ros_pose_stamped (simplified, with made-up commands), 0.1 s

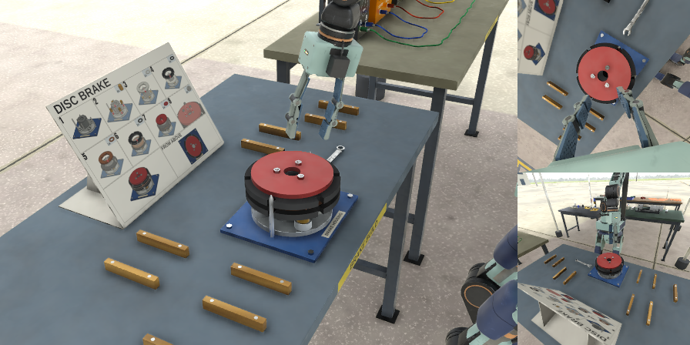R 487 255 233, 20 11 -97, -69 -69 -22, 60. Base. Camera 102 1173 758, 40 -74 -53, -89 -46 -3
pose: {position: {x: 0.4866, y: 0.2546, z: 0.2332}, orientation: {x: -0.916, y: 0.383, z: -0.070, w: 0.092}}
gripper: {position: 0.0600}
base: {forward: 0.0000, left: 0.0000, turn_left: 0.000}

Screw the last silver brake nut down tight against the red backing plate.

pose: {position: {x: 0.4845, y: 0.2538, z: 0.2381}, orientation: {x: -0.915, y: 0.383, z: -0.076, w: 0.098}}
base: {forward: 0.0001, left: -0.0001, turn_left: 0.000}
